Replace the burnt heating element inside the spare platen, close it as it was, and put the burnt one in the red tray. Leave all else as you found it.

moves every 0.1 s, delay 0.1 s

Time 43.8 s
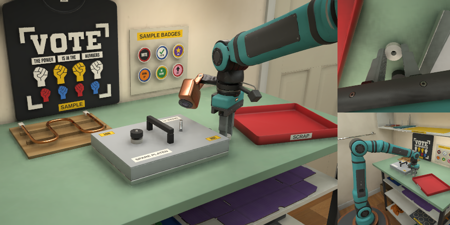C519 R541608496500600500445500417027

hold
hold
hold
hold
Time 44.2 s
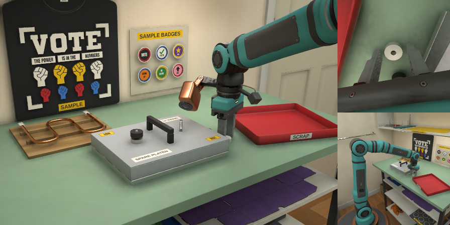C519 R541608496500600500445500417044

hold
R499481498
R496464497500501500500
R490450494500507501500
R484449491500514500500
R476456488500522500500
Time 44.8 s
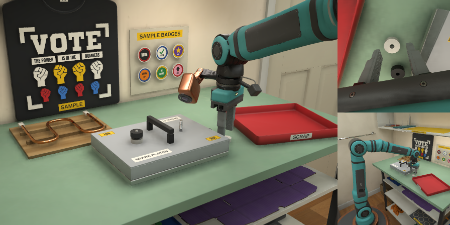C519 R539599495500600500442500418044

R470464485500527500503
R464474481500530500500
R461481480500531500500
R458488478500531500500
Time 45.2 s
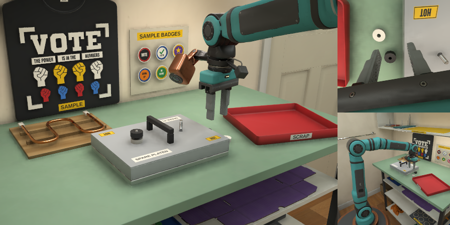C519 R530588491500600500422500437047

R457492478500531500500
R457494478500532501500
R457495478500532501500
R457495478500532501500
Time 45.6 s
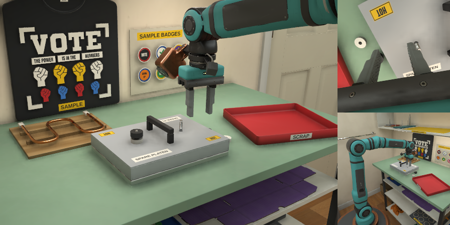C519 R517586484500600500406500466047

R457495478500532500500
R457495478500532500500
R457495478500532500500
R457495478500531500500
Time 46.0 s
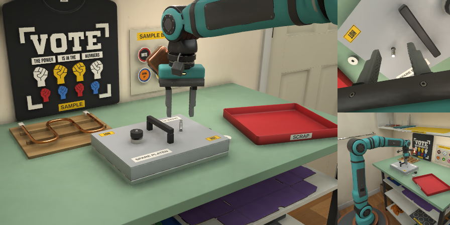C519 R504584478500600500400500500047

R457495478500531500500
R457495478500531500500
R458496479500531501500
R461502480500528501500
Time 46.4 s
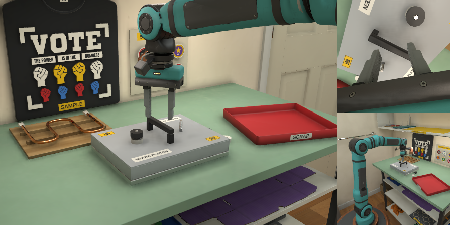C519 R491583471501600500405500532047

R467506483500523501500
R478507488500515500500
hold
R496502497499504500500
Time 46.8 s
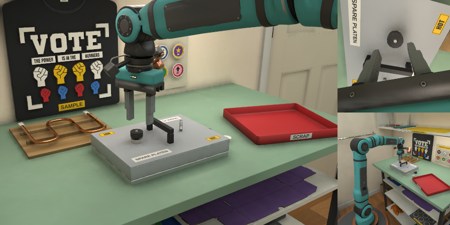C519 R481585467500600500416500554047

hold
hold
hold
R501509499
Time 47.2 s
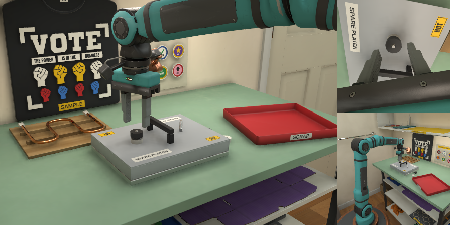C519 R480585466500600500417500555047

R501519499
R501525499
R501522499
R501514499
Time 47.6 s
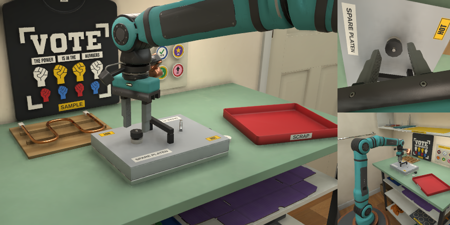C519 R480591466500600499417501555047

hold
hold
hold
R501499500501500500460
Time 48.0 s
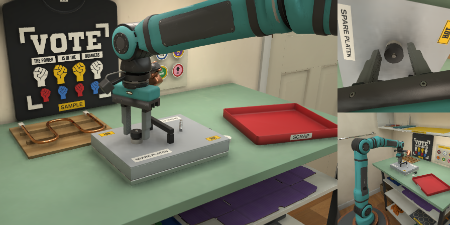C519 R480594466500600499417501555047

R501499500501500500460
R501499499501500500463
hold
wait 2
R501499500500478501500
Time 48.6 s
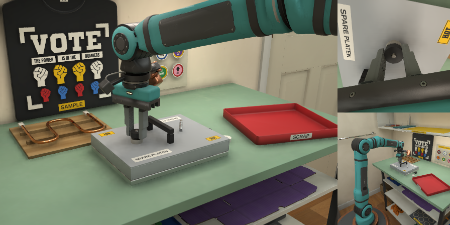C519 R480594466500600500417500555029

R501499500500456501500
R501499500500436501500
R500499500500428501500
R500499499500426501500
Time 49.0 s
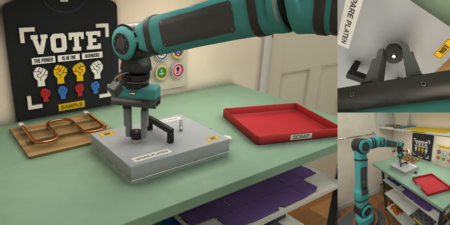C519 R480594466500600500400500506029

R500499499500425501500
R500499499500425501500
R500499500500425501500
R500499500500425500500
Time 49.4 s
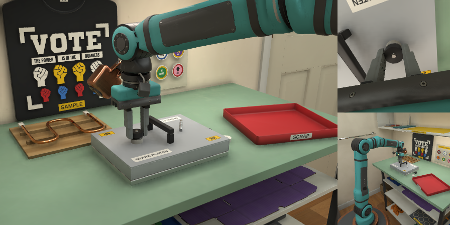C519 R480594466500600500425500434029

R500499499500425500500
R500499499500425500500
R500499499500425500500
R500499499500425500500
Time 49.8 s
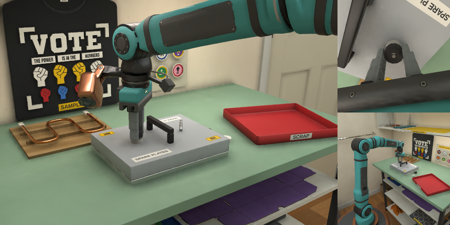C519 R480594466500600500495500400029

R500499499500425500500
R500499499500425500500
R500499499500425500500
R500499498500425500500
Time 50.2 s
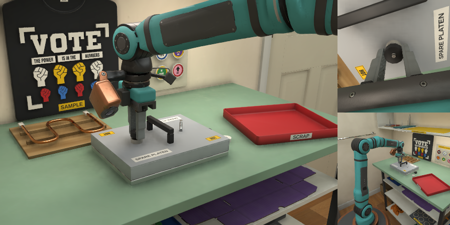C519 R480594466500600500567500426029

R500499498500425500500
R500499498500425500500
R500499498500425500500
R500499498500425500500
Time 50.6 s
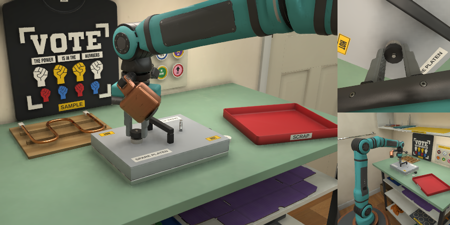C519 R480593466500600500600500496029

R500499498500429500500
R500499498500447500500
hold
hold
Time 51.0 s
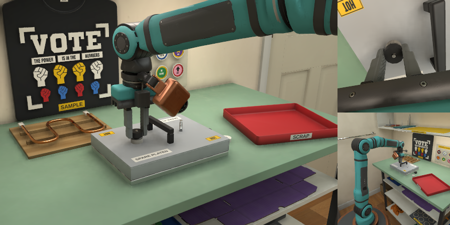C519 R480593466500600500583500555029

hold
hold
hold
R501499498500522500512
R501499498500544500500
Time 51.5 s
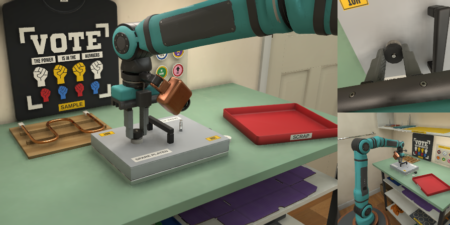C519 R480593466500600500581500558029

R501499498500563500500
R501499499500571500500
R501499500500573500500
R501499500500574500500
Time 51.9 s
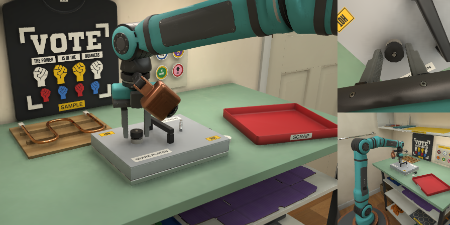C519 R480594466500600500600500501041

R501499500500574500500
R501498500500575501500
R501498500500574501500
R501498500500574501500
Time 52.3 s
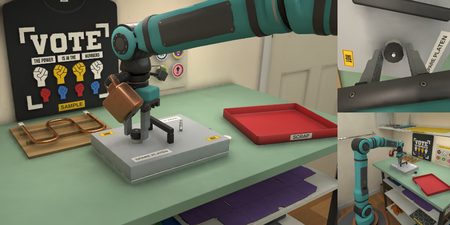C519 R480594466500600500571500430041

R501499499500574501500
R501499499500574500500
R501499499500575500500
R501499499500575500500
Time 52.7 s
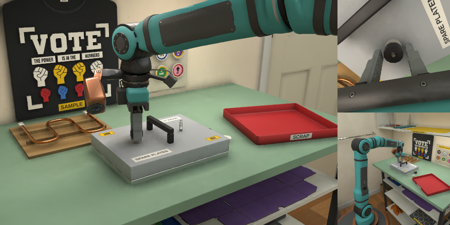C519 R480594466500600500501500400041

R501499500500575500500
R501499500501574500500
R501498500501574500500
R501498499501574500500
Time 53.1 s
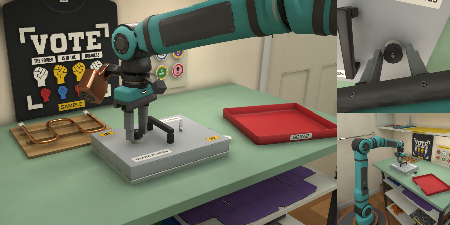C519 R480594466500600500430500429041

R501498499500574500500
R501499499500574500500
R501499500500574500500
R501499500501574500500
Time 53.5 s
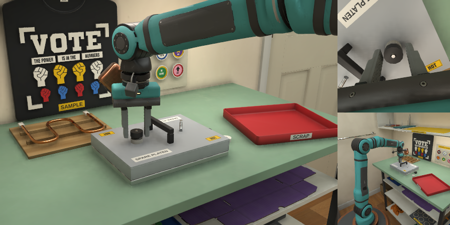C519 R480594466500600499400500499041

R501499500501574500500
R501498499500575500500
R501499499500575500500
R501499499500575500500
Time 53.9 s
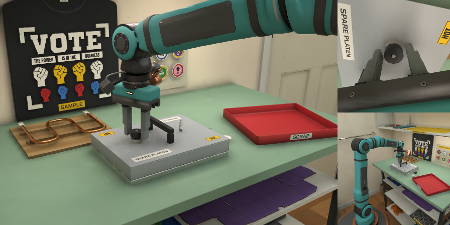C519 R480594466500600500428500570041

R501499500500574500500
R501499500500570500500
R501498500500552500500
R501498500499531500500
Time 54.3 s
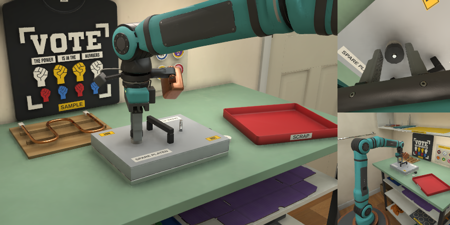C519 R480594466500600500497500600041

hold
R501499499499501500460
R501499499500479500500
R501499499500457500500
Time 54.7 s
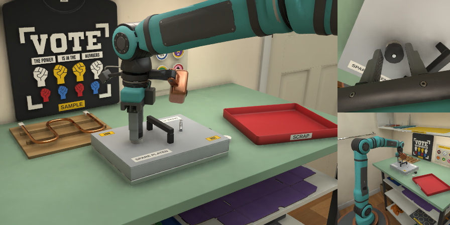C519 R480593466500600500515500599029

R501499499500439500500
R501499499500429500500
R501499499500426500500
R501499499500425500500
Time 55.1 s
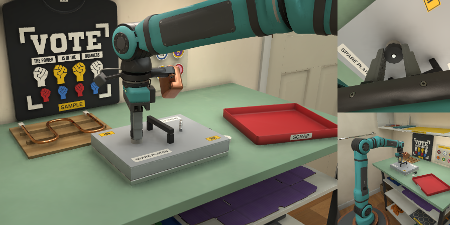C519 R480593466500600500456500590029

R501499499500426500500
R501499499500426500500
R501499499500426500500
R500499500500425500500
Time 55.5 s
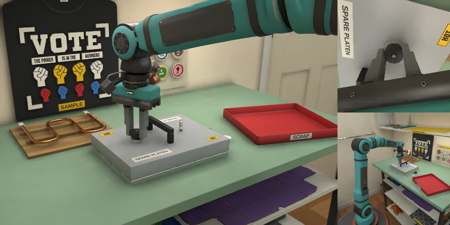C519 R480593466500600500405500533029

R500499500500425500500
R500499500500425500500
R500499500500426500500
R500499500500426501500
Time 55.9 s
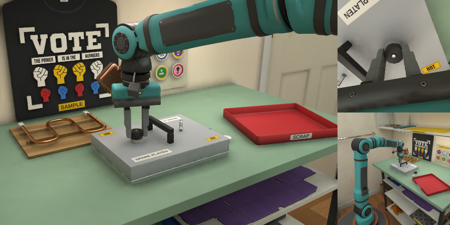C519 R480593466500600500410500456029

R500499499500426501500
R500499499500426501500
R500499499500425500500
R500499499500425500500
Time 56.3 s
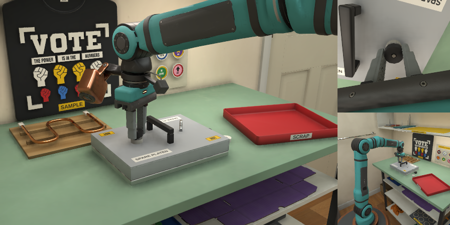C519 R480593466500600500467500406029

R500499499500425500500
R500499499500426500500
R500499499500426500500
R500499499500426500500
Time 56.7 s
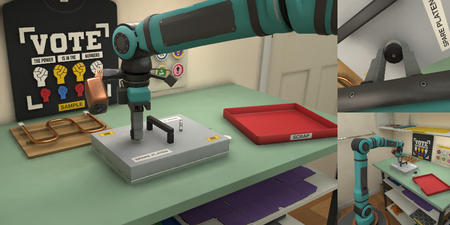C519 R480593466500600500544500410029

R500499499500426500500
R500499499500425500500
R500499498500425500500
R500499498500425500500
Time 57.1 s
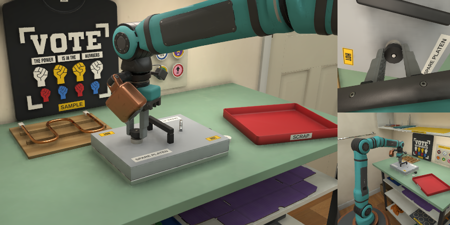C519 R480593466500600500595500468029

R500499498500426500500
R500499498500430500500
R500499498500448499500
R500499498500469499500
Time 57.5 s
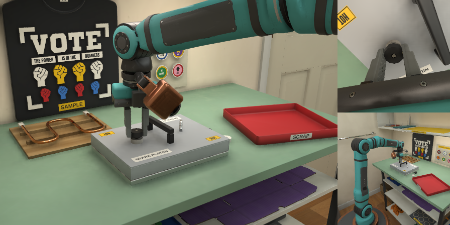C519 R480593466499600500591501542029

hold
hold
hold
hold
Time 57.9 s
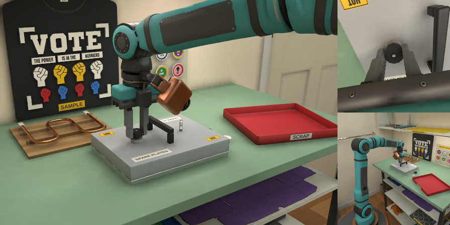C519 R480593466500600500581500559029

R501499499500522500512
R501499498500544500500
R501499499500563500500
R501499500500571500500
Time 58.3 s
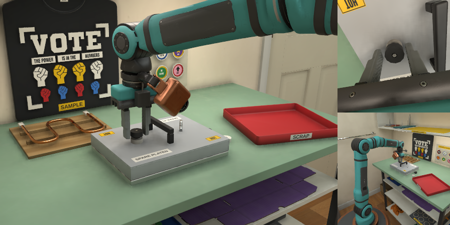C519 R480593466500600500593500538041

R501499500500573500500
R501499500500574500500
R501498500500574500500
R501498500500575501500
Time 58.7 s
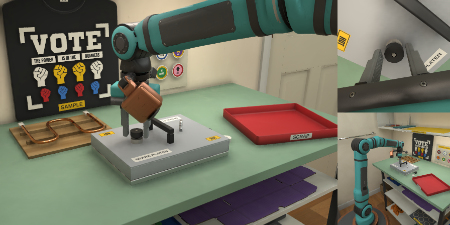C519 R480593466500600500593500463041

R501498500500574501500
R501499499500574501500
R501499499500574501500
R501499499500575500500
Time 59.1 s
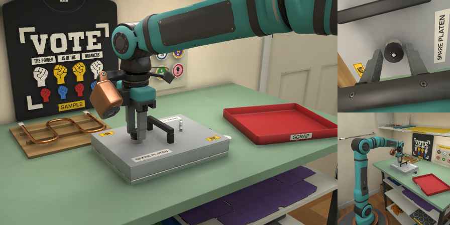C519 R480593466500600500540500408041

R501498500500575500500
R501498500500575500500
R501498500500574501500
R501499499500574501500
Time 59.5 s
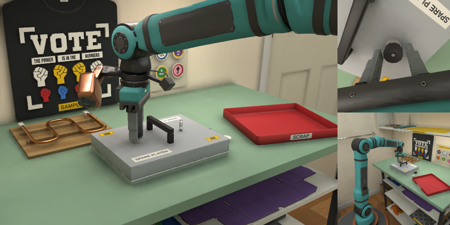C519 R480593466500600500462500407041

R501499499501574500500
R501499499500574500500
R501499500500574500500
R501499500500574500500
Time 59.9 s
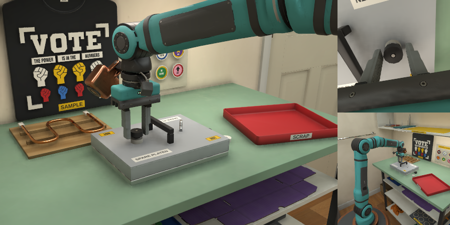C519 R480593466500600500408500461041

R501498500500574500500
R501498499500574499500
R501498499500575500500
R501499499500575499500
